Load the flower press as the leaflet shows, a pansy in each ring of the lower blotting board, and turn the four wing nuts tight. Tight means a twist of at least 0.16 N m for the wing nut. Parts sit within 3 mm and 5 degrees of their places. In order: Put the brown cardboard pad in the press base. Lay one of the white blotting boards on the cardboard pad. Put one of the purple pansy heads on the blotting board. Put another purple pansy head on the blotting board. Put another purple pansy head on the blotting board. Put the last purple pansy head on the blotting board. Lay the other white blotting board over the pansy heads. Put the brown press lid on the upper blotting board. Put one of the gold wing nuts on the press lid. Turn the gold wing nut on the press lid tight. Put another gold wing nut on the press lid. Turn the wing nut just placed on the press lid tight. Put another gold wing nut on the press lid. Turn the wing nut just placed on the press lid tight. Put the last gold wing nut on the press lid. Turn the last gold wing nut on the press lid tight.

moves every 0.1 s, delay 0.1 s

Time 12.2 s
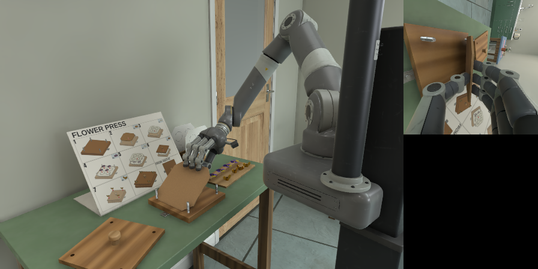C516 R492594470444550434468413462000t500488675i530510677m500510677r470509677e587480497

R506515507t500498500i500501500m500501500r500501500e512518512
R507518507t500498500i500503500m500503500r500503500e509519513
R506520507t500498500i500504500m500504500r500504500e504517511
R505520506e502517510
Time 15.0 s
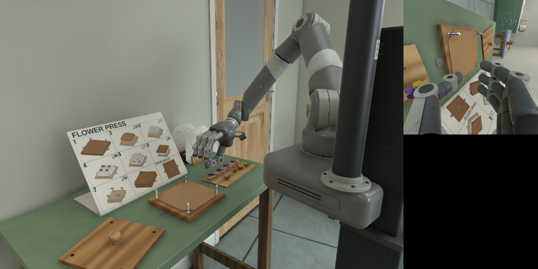C516 R501591489441556442455417466034t500470676i530528678m500528678r470528678e596477494

R488481524501515490500
R488481524501515489500
R488481524501515489500
R488482523501515490500
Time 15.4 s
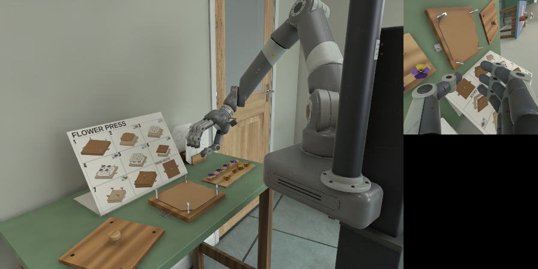C516 R495583501440567456435427478036t500469676i530528678m500528678r470529678e588466484

R489483524501515490500
R491485524501515489500
R492487524501515489500
R494488524502515489500
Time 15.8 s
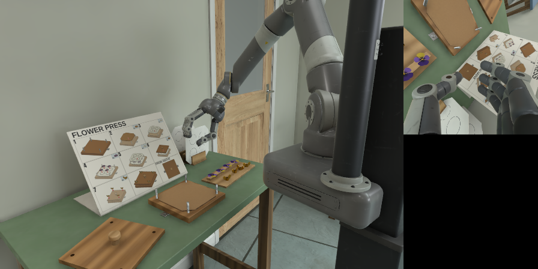C516 R491576512443577471421439494036t500469676i530528678m500528678r470529678e580459475

R496490525502515489500
R497492525501515489500
R498493526501516489500
R500495526502515489500
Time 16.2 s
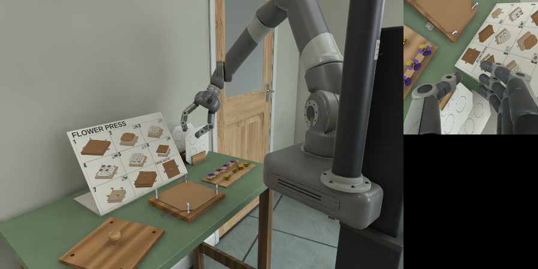C516 R489572523452586484412454513036t500469676i530528678m500528678r470529678e572457470

R501496525502515489500
R502498526501515489500
R503499526501515489500
R504500526501515489500
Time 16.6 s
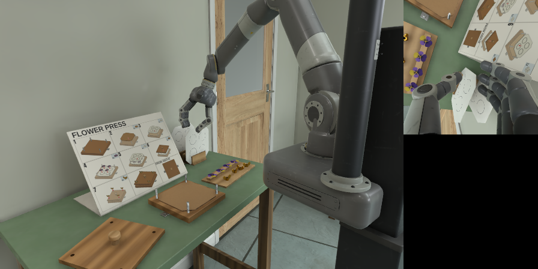C516 R490571534463593495411466531036t500469676i530528678m500528678r470529678e566457469

R505501526502515489500
R505501526502515489500
R504501526501515489500
R504501524501513490500
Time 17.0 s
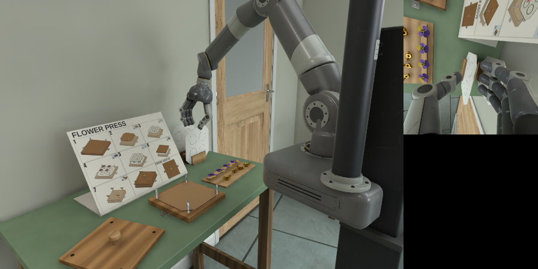C516 R492571547481598504417482553036t500469676i530528678m500528678r470529678e555462471

R503502518501510492500
R502501511501507495500
R501500505501503497500
hold
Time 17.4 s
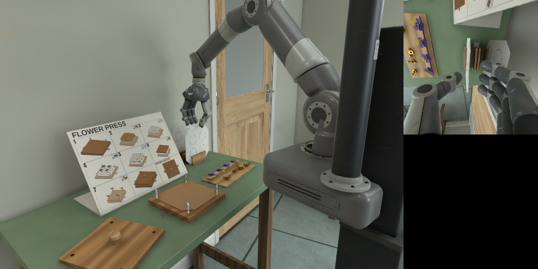C516 R493572554491599507424489564036t500469676i530528678m500528678r470529678e550466473

hold
R502505499t500505500i500496500m500496500r500495500
R503510498i500495500r500494500
R502516499t500506500m500495500
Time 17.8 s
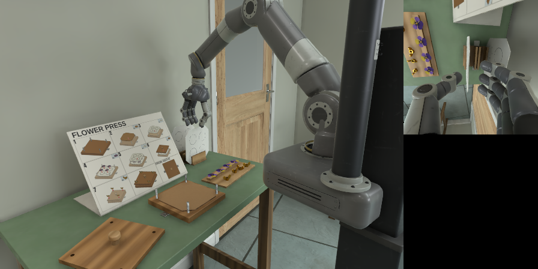C516 R494572554492599507424489564035t500470676i530528678m500528678r470528678e549466473

R500519500t500506500i500495500m500495500r500494500
R500517500t500505500i500495500m500495500r500494500
R500512500t500505500m500495500r500494500
R500506500t500505500i500495500m500495500r500494500
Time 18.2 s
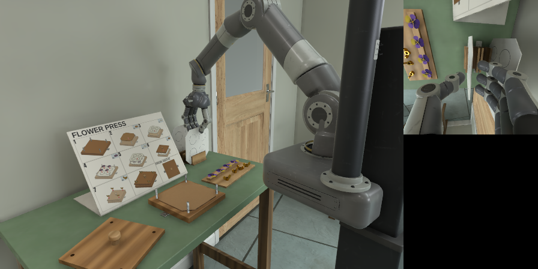C516 R494581554492599507424490564021t500477676i530521678m500521678r470520678e548468475

Rt500505500i500495500m500495500r500494500
Rt500505500m500495500r500494500
Rt500505500i500495500m500495500r500494500
Rt500505500i500495500m500495500r500494500
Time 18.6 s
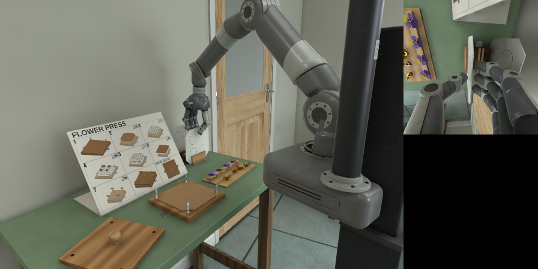C516 R494582554492599507424489564010t500482676i530516678m500515678r470513679e548469475

Rt500505500i500495500m500495500r500494500
Rt500505500i500495500m500495500
Rt500505500i500495500m500495500r500499499
Rt500502499i500500499m500500499r500497499
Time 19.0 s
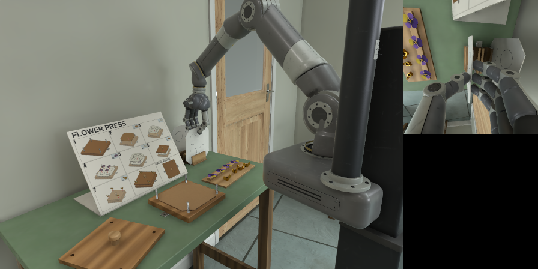C516 R494581554492599507424489564000t500487676i530510678m500510678r470509679e548469475

Rt500508496i500498498m500497498r500493497
Rt500514493i500494497m500494497r500489496
Rt500519490i500491496m500491496r500487494
R500499500t500518491
R500493500i500492497
R500485500
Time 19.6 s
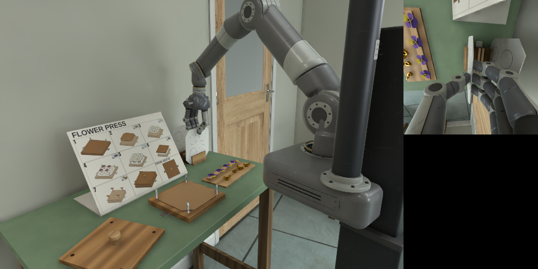C516 R494581554492599507424490564000t500489675i530509677m500509677r470508678e548468475

R501473499
R501464498500499501500
R500464491499496503500
R500469483499492506500
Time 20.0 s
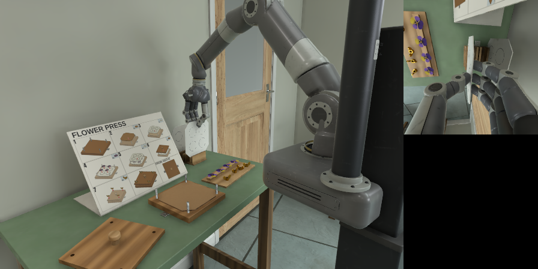C516 R494568553490599507423488563000t500489675i530509677m500509677r470507678e552463471

R500481475499488508500
R501491471499486510500
R500497471499485511500
R500497471499485511500
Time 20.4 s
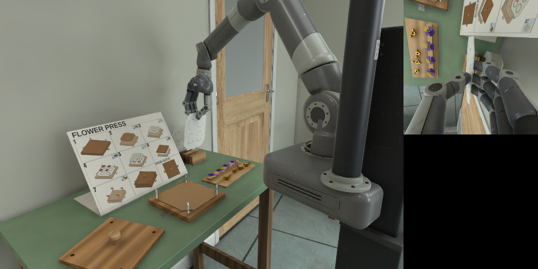C516 R494561542477597503415478547000t500489675i530509677m500509677r470507678e563455464

R501497471498485511500
R500497471498485511500
R500499471498485511500
R500500470499485511500
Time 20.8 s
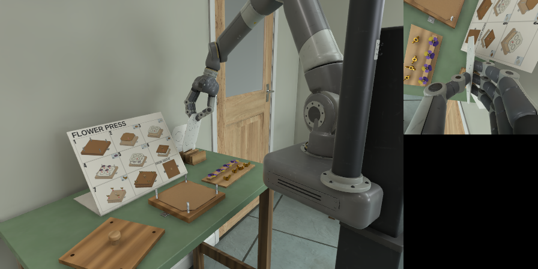C516 R494560530463593495411466530000t500489675i530509677m500509677r470507678e569452460

R500502470499485511500
R500503471498485511500
R500505472498485511500
R500506472498485510500
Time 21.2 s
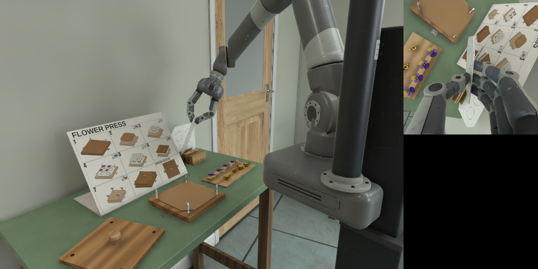C516 R494561515449584483414450508000t500489675i530509677m500509677r470507678e576450458

R499507470498485510500
R499509471499485511500e504503507
R500512471499486511500
R499513471498485511500
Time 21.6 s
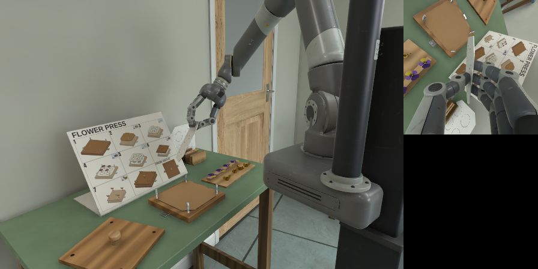C516 R493564502442575469423437489000t500489675i530509677m500509677r470507678e579451461

R499514471498485511500
R499516472499485511500
R499516471499485510500
R499516471499485510500
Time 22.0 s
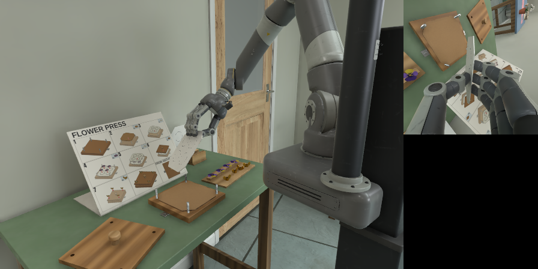C516 R493570488439564454439425475000t500489675i530509677m500509677r470507678e581456470

R499517472499485511500
R499516472499486511500
R499516473499487509500
R499516477499488508500
